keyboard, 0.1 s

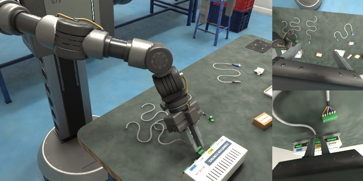R 182 573 519, 42 79 -44, 72 0 69, 19. L 255 281 797, 0 100 0, 82 0 58, 110. Camera 611, 0 58 81, 100 -1 0

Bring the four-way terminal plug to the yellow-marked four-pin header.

R> d1 s1 x19
